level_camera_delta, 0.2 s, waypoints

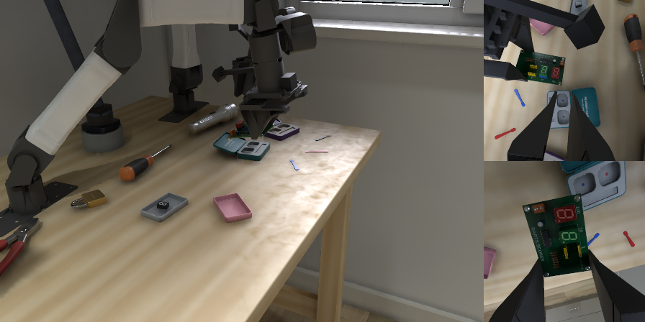R 33 343 903, 18 98 1, 49 -10 86, 59. L -7 292 1002, -18 75 -64, -82 24 52, 20. Camera 441, -1 42 91, 100 2 0

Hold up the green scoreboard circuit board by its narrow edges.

R504500507501504500490 L500501500500500500501
